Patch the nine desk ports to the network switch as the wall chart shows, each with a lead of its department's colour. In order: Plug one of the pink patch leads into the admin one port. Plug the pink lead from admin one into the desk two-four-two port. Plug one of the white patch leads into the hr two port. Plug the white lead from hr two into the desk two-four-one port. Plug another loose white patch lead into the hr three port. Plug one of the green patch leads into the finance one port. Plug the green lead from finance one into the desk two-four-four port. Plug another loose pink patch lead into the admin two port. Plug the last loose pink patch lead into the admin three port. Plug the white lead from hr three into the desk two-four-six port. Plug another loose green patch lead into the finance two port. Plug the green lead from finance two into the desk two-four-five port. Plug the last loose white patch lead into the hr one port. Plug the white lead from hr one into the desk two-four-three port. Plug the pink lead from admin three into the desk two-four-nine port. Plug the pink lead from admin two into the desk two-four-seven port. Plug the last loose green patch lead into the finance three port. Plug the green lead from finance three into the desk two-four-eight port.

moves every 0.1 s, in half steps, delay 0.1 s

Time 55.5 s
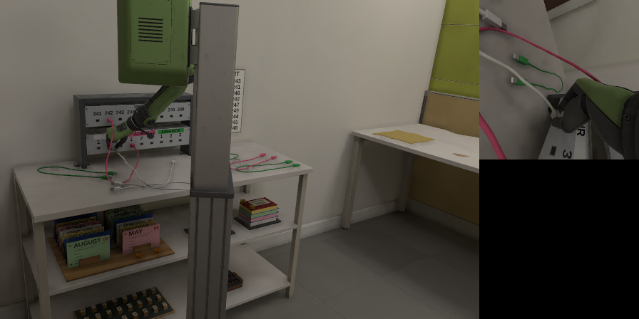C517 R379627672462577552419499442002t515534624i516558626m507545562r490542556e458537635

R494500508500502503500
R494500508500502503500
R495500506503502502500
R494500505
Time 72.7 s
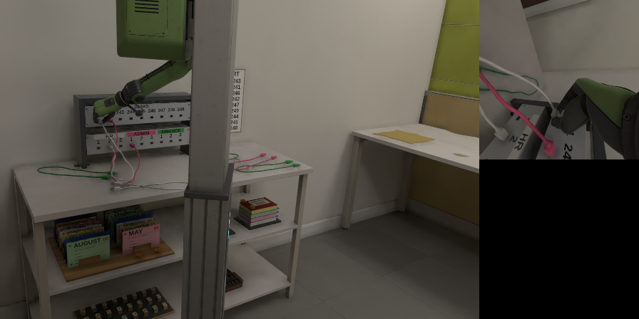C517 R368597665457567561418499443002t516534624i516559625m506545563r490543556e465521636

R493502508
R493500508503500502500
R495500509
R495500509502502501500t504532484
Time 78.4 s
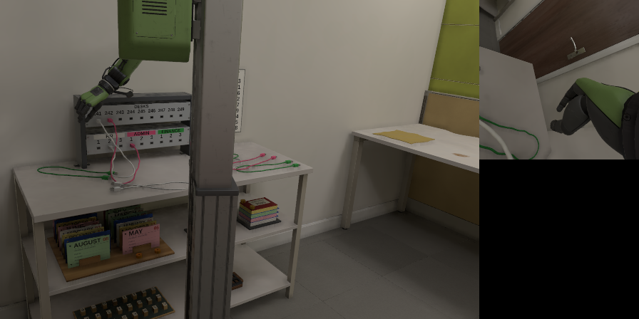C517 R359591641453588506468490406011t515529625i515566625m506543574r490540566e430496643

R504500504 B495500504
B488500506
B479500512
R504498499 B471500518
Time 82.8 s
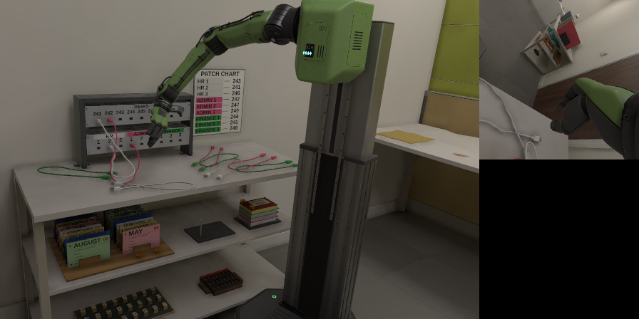C517 R428607624457588477531491405011t515529625i515566625m506543574r490540566e484511668

R498552500e502546502
R498550500e500546500
R498548498e500546500
R498548498e500546500
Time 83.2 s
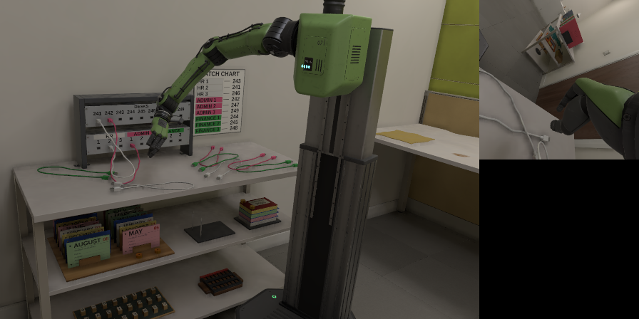C517 R428617624457588477531490405011t515529625i515566625m506543574r490540566e484521668

R498550498e502546500
R498550498e500546500
R498544498e498544498
R498532498e495536497
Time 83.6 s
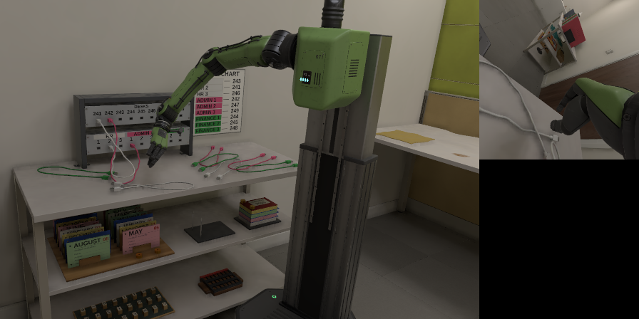C517 R428628624457588477531490405011t515529625i515566625m506543574r490540566e484533668

R498518500e496520499
hold
hold
hold
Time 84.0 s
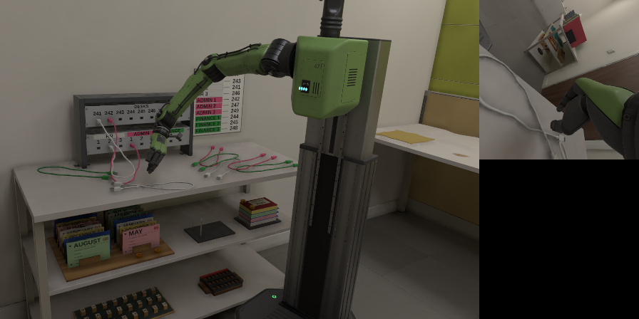C517 R428631624458588476532490406011t515529625i515566625m506543574r490540566e483536668

hold
hold
R485506494499508508500
R472510490499514516500
R472518488503518520500
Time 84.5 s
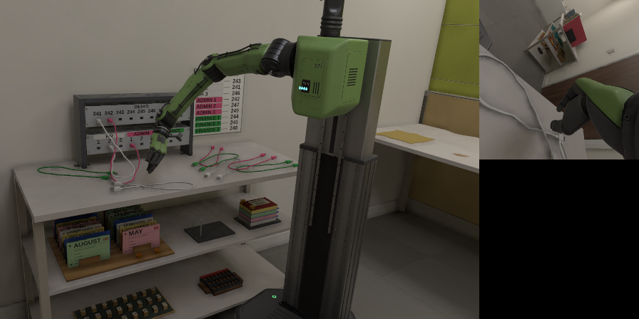C517 R427632623456587477530490405011t515529625i515566625m506543574r490540566e484537668

R480524491509518517500
R491524493510516513500
R497516496509512507500
R500508500
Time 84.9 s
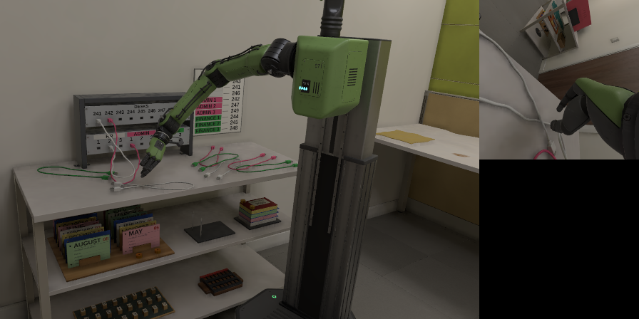C517 R422636622443581489517498402011t515529625i515566625m506543574r490540566e488542669

hold
hold
hold
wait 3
R500512498499504506500
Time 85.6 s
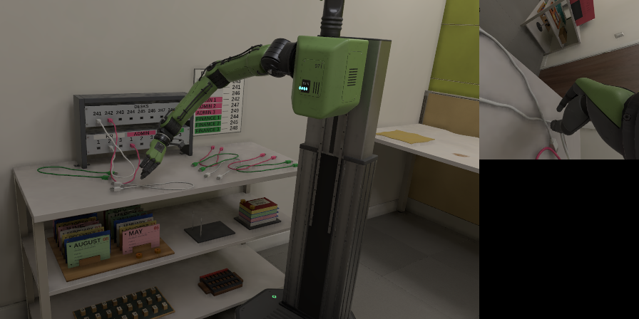C517 R422636622443581491516500401011t515529625i515566625m506543574r490540566e488542669

R500524498498510514500
R500532498499512516500
R498534498498512514500
R498532498498512512500
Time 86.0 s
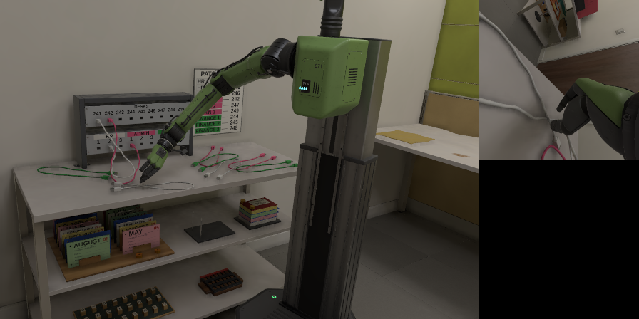C517 R421641622435576494509500400011t515529625i515566625m506543574r490540566e493550670

R498526498500510510500
R500518498501506508500
R500514498501504506500
hold
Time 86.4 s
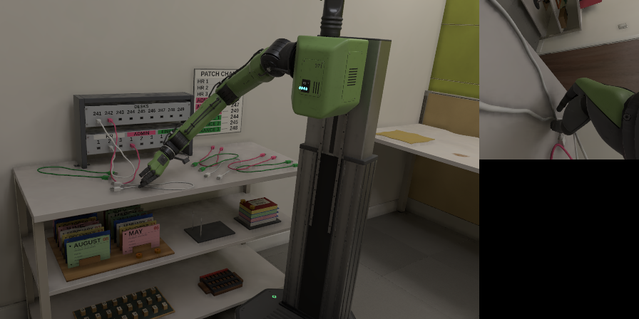C517 R421646622430571498503500400011t515529625i515566625m506543574r490540566e498559669

hold
R500500500
Rt500506500i500496500
hold
Rt500506500i501496500
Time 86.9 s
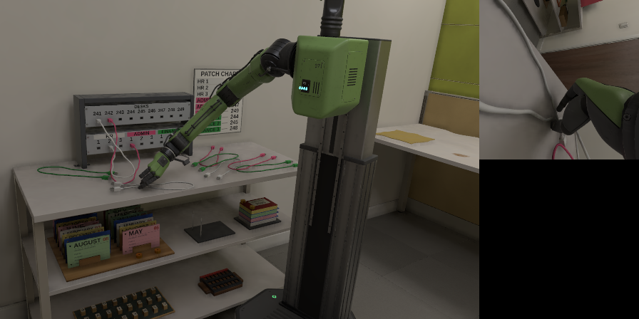C517 R421647622429571498503500400009t515530625i515565625m506543574r490540566e499560668

Rt500505500i501495500
Rt500505499
Rt500505500i500495500
Rt500505500i500495500
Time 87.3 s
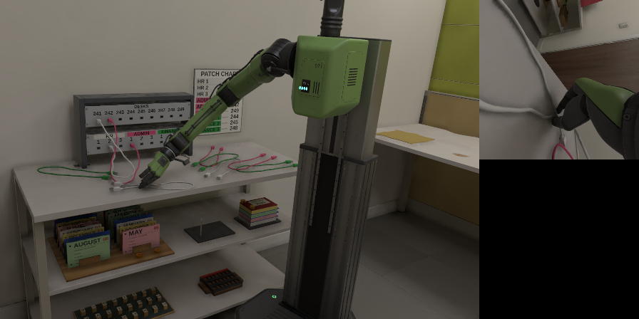C517 R421647622429571498503500400000t515538624i516559625m506543574r490540566e499560668

Rt500504500i500495500
Rt500507500i501494500
Rt500507499i501493499
Rt500508499i501492498
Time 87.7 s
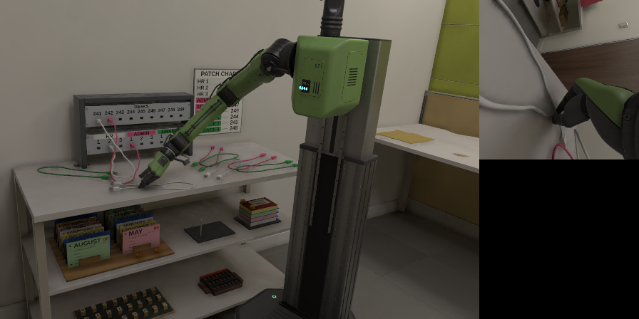C517 R421647622429571498503500400000t515539626i516557627m506543574r490540566e499560668

Rt500510497i501490497
Rt501516495i503484495m501500498r500500498
Rt502522492i504477492m501500497r500500497
Rt502524491i504476490m500500497r500500497
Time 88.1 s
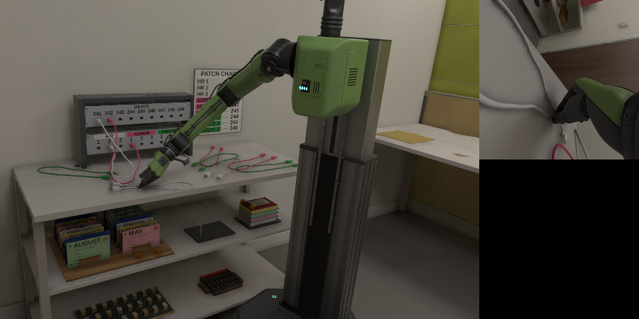C517 R421647622429571498503500400000t515540626i516556627m506543574r490540566e499560668

Rm500500497r500500497
Rm500500497r500500497
Rm500500497r500500497
Rm500500497r500501497
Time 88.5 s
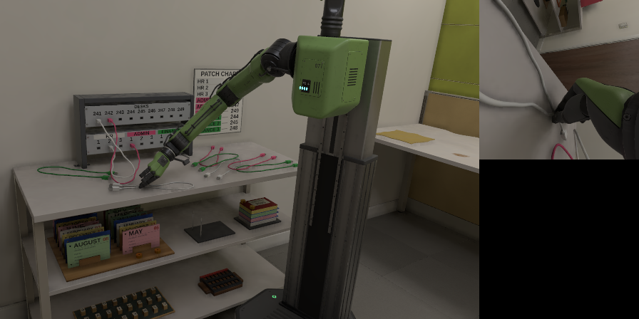C517 R420647622429571498503500400000t516541626i517555627m506543569r490540561e499560668

Rm500500497r500501497
Rm500500497r500501497
Rm500500497r500501498
R506500509499498496500m500501498
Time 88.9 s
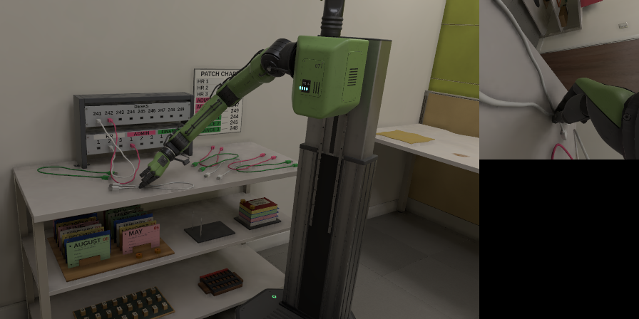C517 R420647622429570498503500400000t516541626i517555627m506543565r490542557e499560668

R513496520501494492500r500501499
R524492535502488486500m500501499
R531490542501484484500t500521493i502479492m500501499
R538494551497482482500t500516495i501484495
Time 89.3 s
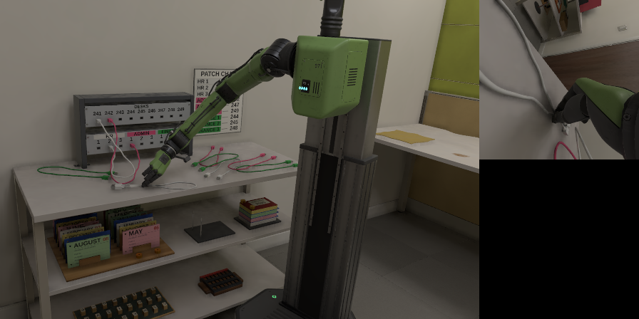C517 R423646625433574495507500400000t516541626i518555627m506544563r490543556e498556670

R543496556494482485500t499514495i500486495
R546498560488482488500t500515495i501486495
R546498562485484492500
R546498558486486498500t501516495
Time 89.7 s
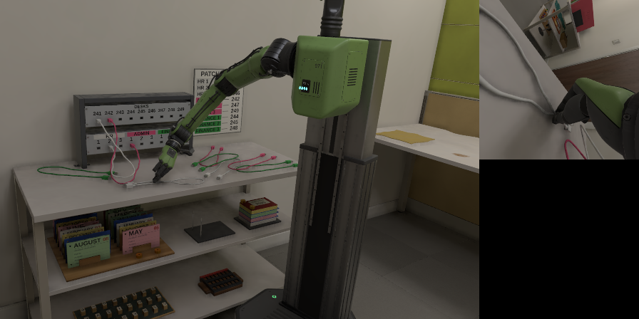C517 R432645636443580484520494402000t515540626i516554626m506545563r490543556e497550673

R540498548488490500500t501518495i502485495
R532500537490494502500t500516495i501487495
R525500528492496501500t500515496i501487496
R515500518m500500501
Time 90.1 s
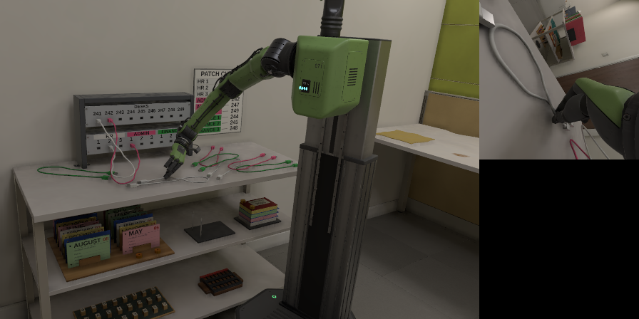C517 R441645646445579472527485405000t515541626i516555627m506545563r490543556e501553674

Rr500500501
R502500502t501513496
hold
hold
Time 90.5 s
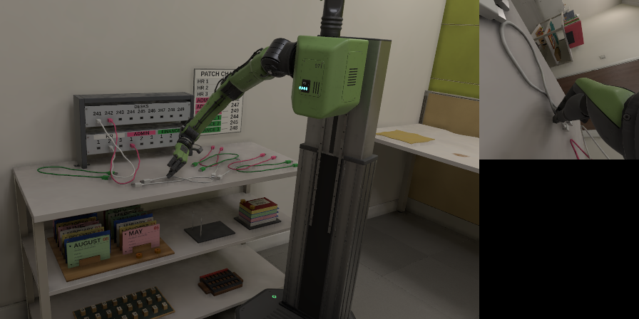C517 R443645649445578470528483406000t515541626i516556627m506545563r490543556e502554674

hold
hold
hold
hold
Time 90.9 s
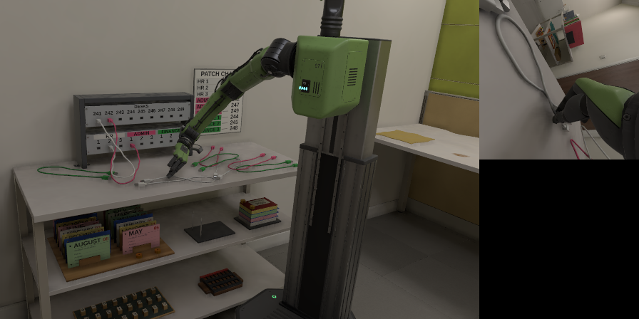C517 R443645649445578470528483405000t515541626i516555627m506545563r490543557e502554674

hold
Rt501513496i502487496
Rt501505498i501494498m500499504r500499503
Rt500495499i500503499m500500506r500499505
Rt500491498i498511500m500498508r500499505
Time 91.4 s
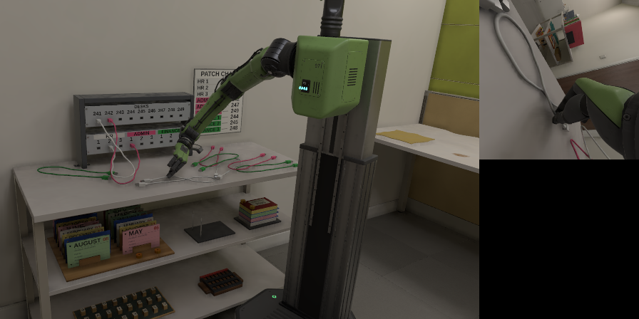C517 R443645649445578470528483405000t515539626i516554626m506544566r490542558e502554674

Rt500491498i499511499m500499507r500499506
Ri499507499m500500502
Rt500497500i500501499m500500502r500499503
Ri500499500
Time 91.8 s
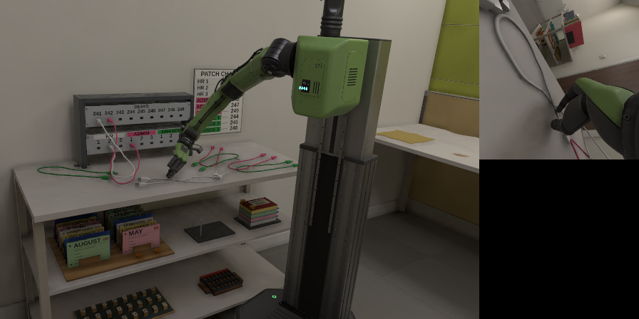C517 R443645649445578470528483405009t515530624i515564625m506544573r490541565e502554674

Rt500496500i500503500
hold
Rt500497500
hold
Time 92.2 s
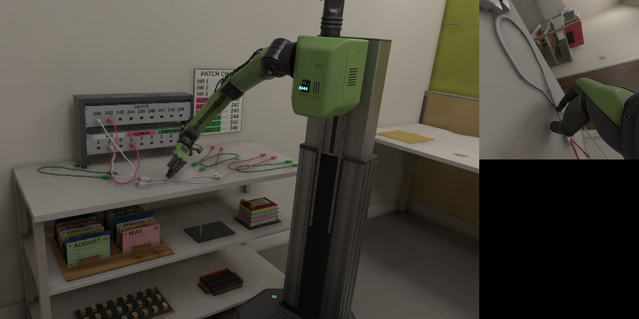C517 R443645649445578470528483405013t515527624i515566625m506543574r490540566e502554674

R498492498498496500500t500498500i500503500
R491472497496490499500
R483454495494484499500
R474438490490476504500
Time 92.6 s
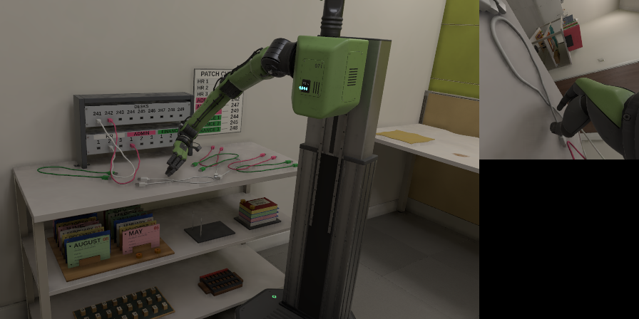C517 R442641648447578466532481407016t515525624i515569625m506543574r490540566e501553674

R465428483491472509500
R454422479491470518500
R452424475492470524500
R454432477494474525500
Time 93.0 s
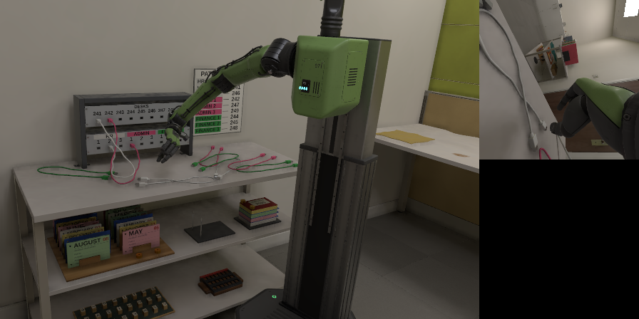C517 R434626644449570451552480417017t515525624i515569625m506543574r490540566e493547672

R462444480495480521500
R471456484497486517500
R480470489498490512500
R491486495
